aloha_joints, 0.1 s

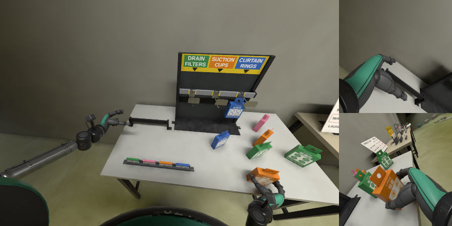R joints -40 29 -9 108 114 62 8, 300 -412 61, 91 -15 -38, -17 -99 0, 80, tips 15 -2 125, 23 93 126, 6 93 125, -9 40 60, -21 40 54. L joints -7 65 -21 104 138 12 -1, 509 309 188, 60 -71 -38, -76 -65 1, 96, tips 15 12 123, 24 -105 125, 6 -107 125, -10 -40 66, -21 -39 59. Torso joints 408. Base. Head 6 43. Camera 86 8 652, 72 7 -69, 10 -100 0
[-0.130, 1.127, -0.374, 1.813, 2.405, 0.208, -0.017, 1.00, 0.015, 0.012, 0.123, 0.024, -0.105, 0.125, 0.006, -0.107, 0.125, -0.010, -0.040, 0.066, -0.021, -0.039, 0.059, -0.693, 0.508, -0.164, 1.882, 1.987, 1.089, 0.140, 0.83, 0.015, -0.002, 0.125, 0.023, 0.093, 0.126, 0.006, 0.093, 0.125, -0.009, 0.040, 0.060, -0.021, 0.040, 0.054, 0.408, 0.000, 0.000, 0.000, 0.099, 0.751]

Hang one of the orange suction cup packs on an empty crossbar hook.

[-0.132, 1.126, -0.373, 1.813, 2.404, 0.207, -0.016, 1.00, 0.015, 0.012, 0.123, 0.024, -0.105, 0.125, 0.006, -0.107, 0.125, -0.010, -0.040, 0.066, -0.021, -0.039, 0.059, -0.721, 0.515, -0.143, 1.952, 2.015, 1.102, 0.090, 0.68, 0.015, 0.006, 0.125, 0.024, 0.091, 0.126, 0.006, 0.089, 0.125, -0.009, 0.041, 0.057, -0.021, 0.040, 0.052, 0.408, 0.000, 0.000, 0.000, 0.099, 0.750]
